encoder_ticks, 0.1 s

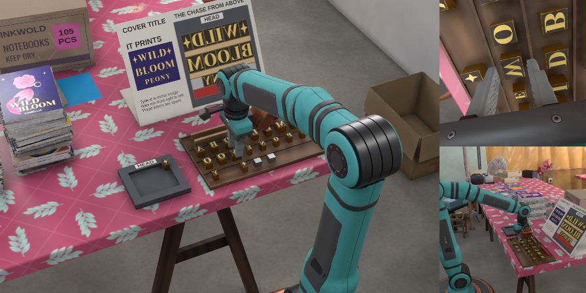R joints -3 -12 126 0 66 92, 500 23 46, 0 0 -100, 100 1 0, 35. Camera -857 647 1378, 69 -29 -66, -40 -92 -1
2014,1909,3483,2048,2799,3099,35

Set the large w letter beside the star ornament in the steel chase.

2014,1914,3494,2048,2783,3099,35
